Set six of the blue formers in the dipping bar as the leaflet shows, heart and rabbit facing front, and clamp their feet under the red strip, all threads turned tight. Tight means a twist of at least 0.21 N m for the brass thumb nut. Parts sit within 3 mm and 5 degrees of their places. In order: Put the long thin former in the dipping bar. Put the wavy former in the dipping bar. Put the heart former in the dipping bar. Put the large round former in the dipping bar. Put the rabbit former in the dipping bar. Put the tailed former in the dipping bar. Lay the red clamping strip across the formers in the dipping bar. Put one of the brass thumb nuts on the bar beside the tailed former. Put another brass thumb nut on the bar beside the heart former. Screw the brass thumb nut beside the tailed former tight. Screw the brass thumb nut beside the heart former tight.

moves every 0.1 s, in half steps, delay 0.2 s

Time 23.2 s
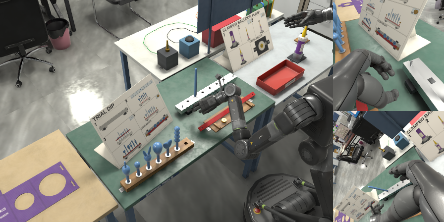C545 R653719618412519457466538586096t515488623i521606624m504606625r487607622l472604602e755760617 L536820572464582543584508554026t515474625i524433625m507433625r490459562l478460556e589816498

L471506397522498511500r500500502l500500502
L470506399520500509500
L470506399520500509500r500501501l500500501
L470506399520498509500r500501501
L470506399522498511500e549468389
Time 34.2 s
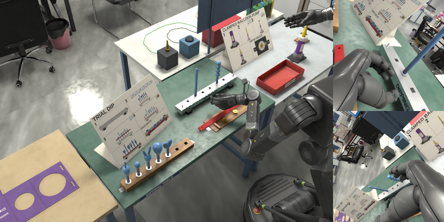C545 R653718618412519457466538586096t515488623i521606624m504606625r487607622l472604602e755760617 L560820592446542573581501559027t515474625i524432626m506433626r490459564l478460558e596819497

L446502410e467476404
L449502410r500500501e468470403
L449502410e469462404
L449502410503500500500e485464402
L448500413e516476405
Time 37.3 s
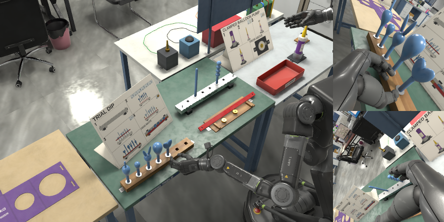C545 R653718617412519457466538586096t515488623i521606624m504606625r487607622l472604602e755760617 L505824494447541574581500558027t515474625i524432626m506433626r490460566l479461559e611795425

L490502516
L478504528
L472506538
L470506537
L475504533e468508521
L480502526e473504517
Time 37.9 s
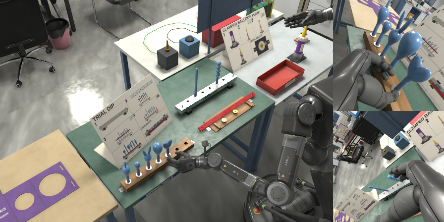C545 R653718617411519457466538586096t515488623i521606624m504606625r487607622l472604602e755760617 L501824498447541575582500558027t515474625i524432626m506433626r490460566l479461559e607797428

L483500524e477502513
L485500520
L491498515
L497498505500500500500
hold
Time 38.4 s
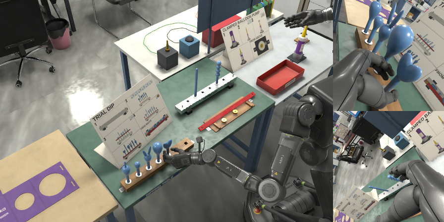C545 R653718617411519457466538586096t515488623i521606624m504606625r487607622l472604602e755760617 L496825504447541575582500558027t515474625i524432626m506433626r490460566l479461559e600798432

Lt500496500i500504500m500504500
Lt500494500i500506500m500506500
Lt500494500i500506500m500506500
Lt500495500i500506500m500506500
Lt500495500i500506500m500506500
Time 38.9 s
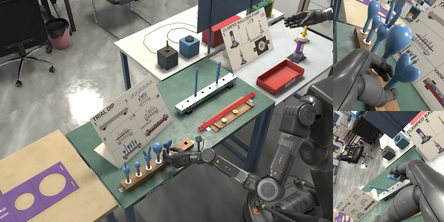C545 R653718617412519457466538586096t515488623i521606624m504606625r487607622l472604602e755760617 L496825505447541575582500558018t515470625i524437626m506437626r490460566l479461559e600798433

Lt500495500i500506500m500506500
Lt500498499i500503499m500502499
Lt501492497i499504498m500504497r500500499
Lt501485495i498506497m499507496r500500497l500500498
Lt502480493i498508497m499509496l501500497
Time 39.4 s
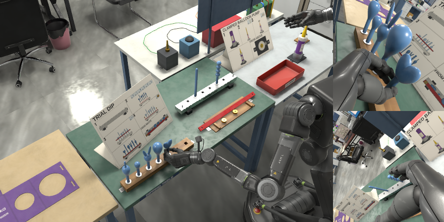C545 R653718617412519457466538586096t515488623i521606624m504606625r487607622l472604602e755760617 L496825505447541575582500558011t515468625i524442626m506442626r490460566l479461559e600798433

Lr500500497
L501488502t502482494r500500497l501499497
L501476502r500500497
L500464503r500500497l500500498
L502460506t502483494r500499497l500500498
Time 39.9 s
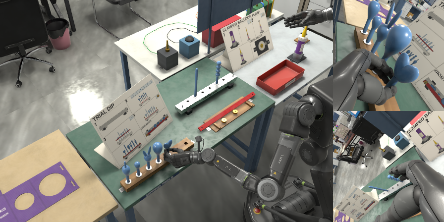C545 R653718617412519457466538586096t515488623i521606624m504606625r487607622l472604602e755760617 L496824505447541575582500558008t515465624i523443625m506442626r490460562l479460555e600798433

L508454517e483474488
L518452535r500499497l500499498
L530462563
L546480589499500498500e478524533
L554490606r500499499l500499499e475534548
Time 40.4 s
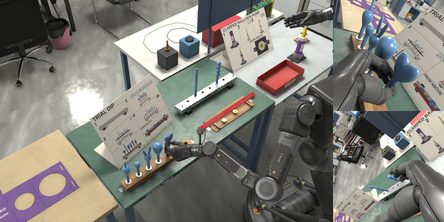C545 R653718617412519457466538586096t515488623i521606624m504606625r487607622l472604602e755760617 L497815509447541575582500558008t515465624i523442625m506442626r490459557l479460552e596793430

L553492608499500498500e472536558
L553492608499500498500e473538568
L555494607e476542576
L555494607497500497500e479544583
L555494607e484544592
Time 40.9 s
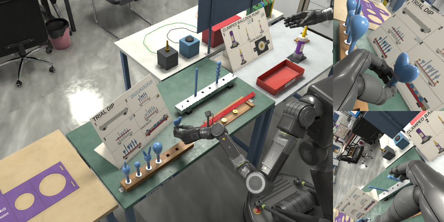C545 R653718618412519457466538586096t515488623i521606624m504606625r487607622l472604602e755760617 L509813533447542574581499558008t515465624i523443625m506442626r490458556l478458551e591801442

L553492608e491542597
L555494607499500498500e497540602
L554494606e504536607
L551494605499500498500e508530609
L543496604e509522608
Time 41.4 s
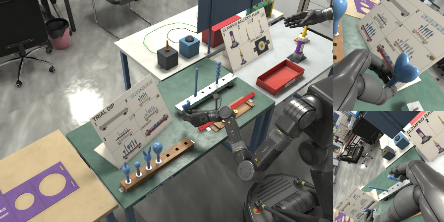C545 R653718618411519457467538586096t515488623i521606624m504606625r487607622l472604602e755760617 L522812559447544573581499559008t515465624i523443625m506442626r490458556l478458551e587812464

L530498599499500498500
L515500586
L502502573499502498500
L492504560
L485504555e494490553
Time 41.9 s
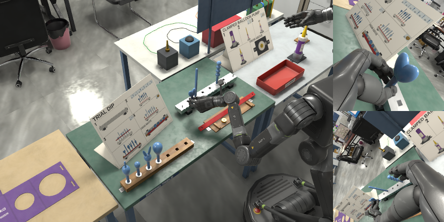C545 R653718618411519457467538586096t515488623i521606624m504606625r487607622l472604602e755760617 L529812583448545572581499559008t515465624i523443625m506442626r490458556l478458551e589817489

L482504551e492488550
L480504542e493488542
L487502526e497492525
Le499496511
hold
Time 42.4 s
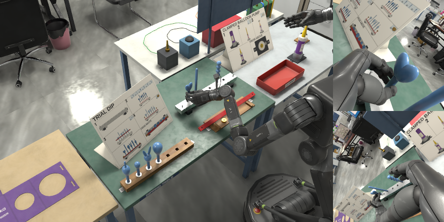C545 R653719618411519457467538586096t515488623i521606624m504606625r487607622l472604602e755760617 L525813595448546572581499559008t515465624i523442625m506442626r490458556l478458551e588815502

hold
hold
L500498497
L501498494
L499496493
L499496493500498500500
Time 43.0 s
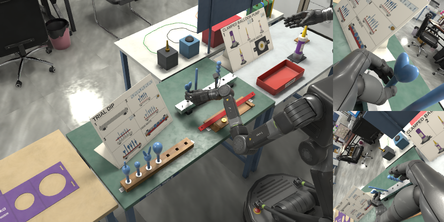C545 R653719618412519457466538586096t515488623i521606624m504606625r487607622l472604602e755760617 L525813596448546572581499559008t515465624i523443625m506442626r490458556l478458551e588814503

hold
L502498499
hold
hold
L498502501500506503500
L498504504499510508500
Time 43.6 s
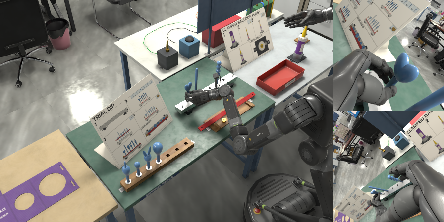C545 R653718618412519457466538586096t515488623i521606624m504606625r487607622l472604602e755760617 L525813595448546572581499559008t515465624i523443625m506442626r490458556l478458551e588814503

L498506501t501483494r499499499
L500500500500504503500
L499502498
L499504498
L500510497
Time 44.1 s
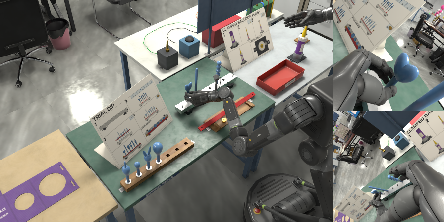C545 R653718618412519457466538586096t515488623i521606624m504606625r487607622l472604602e755760617 L525814596450544574583502555008t515465624i523443625m506442626r490457556l478458551e588814501

L502510499
L502512499
L502510499
L500510497
L500508497
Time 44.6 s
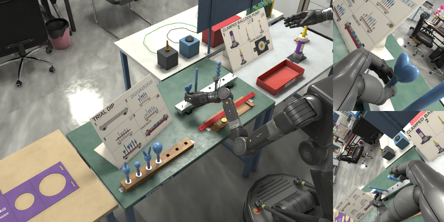C545 R653718618412519457466538586096t515488623i521606624m504606625r487607622l472604602e755760617 L524817596450544574583502555008t515465624i523443625m506442626r490457556l478458551e588815501

L500510497
L502510499
L502508499
hold
hold
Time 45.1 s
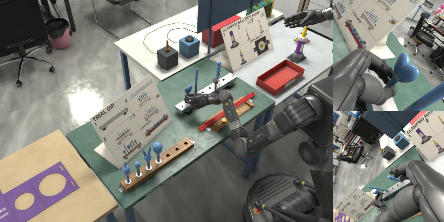C545 R653718618412519457466538586096t515488623i521606624m504606625r487607622l472604602e755760617 L524820596450545574583502555008t515465624i523443625m506442626r490457556l478458551e589815500

L502502496t500490497i499505498m500505498
L505500493t500499500i500501500m500501500e495498491
L510500484t500501500i500499500m500499500
L516498469t499501500i500499500m500499500
L522494441t499502500i500498500m500498500
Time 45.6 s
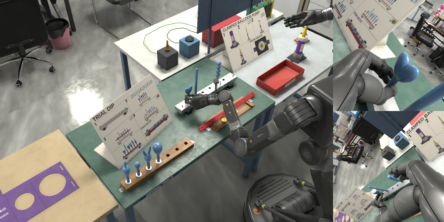C545 R653718618412519457466538586096t515488623i521606624m504606625r487607622l472604602e755760617 L525820595450544574583502555010t515467625i524441626m506441626r490457556l478458551e589815500

L521490414501500502500t500504500i500496500m500495500r500501501l500501501e502508416
L505492401t500508500i500492500m500491500r500501502e495500401
L484496400t500506500r500502506l501502505e490490401
L468500403503498500500r500501504l501501504e488482402
L462502405504498502500l501502504e489476403
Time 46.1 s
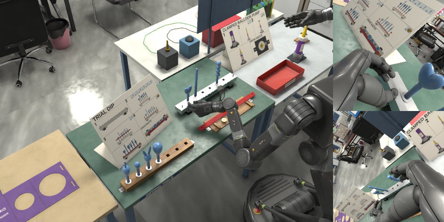C545 R653718618412519457466538586096t515488623i521606624m504606625r487607622l472604602e755760617 L529819579450544574583502555023t515472625i524435626m506434626r490458557l478459552e589817485

L461502406r500500502l500500504e491470405
L462502405e495466407
L462502405503500500500r500500502l501500502e499462409
L462502405r500500502l501500501e504460412
L462502405504498502500r500500502e520470423
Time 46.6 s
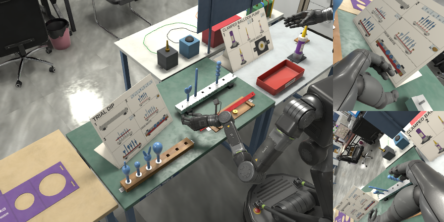C545 R653718618412519457466538586096t515488623i521606624m504606625r487607622l472604602e755760617 L520820556449542575583501556028t515475625i524433626m506432626r490459563l478461559e587811462

L462502405r500500502e536480433
L462502405e540482438
L461502406501498502500e546490448
L462504405e542486451
L462504405504498502500e535480451
